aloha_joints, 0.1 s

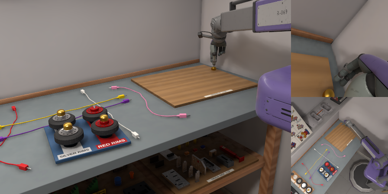R joints 27 79 261 -16 -45 27, 791 -395 56, 0 0 -100, 70 -72 0, 34, tips 15 23 122, 24 72 123, 7 72 123, -8 31 78, -18 32 71. Torso joints 714. Base. Camera -196 693 447, 77 -52 -37, -57 -82 -3
[0.463, 1.386, 0.261, -0.284, -0.787, 0.473, 0.37, 0.015, 0.023, 0.122, 0.024, 0.072, 0.123, 0.007, 0.072, 0.123, -0.008, 0.031, 0.078, -0.018, 0.032, 0.071, 0.714, 0.000, 0.000, 0.000]

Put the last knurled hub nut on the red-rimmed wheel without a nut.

[0.465, 1.372, 0.262, -0.286, -0.773, 0.476, 0.37, 0.014, 0.022, 0.122, 0.024, 0.072, 0.123, 0.007, 0.072, 0.123, -0.008, 0.031, 0.078, -0.018, 0.032, 0.071, 0.714, 0.000, 0.000, 0.000]
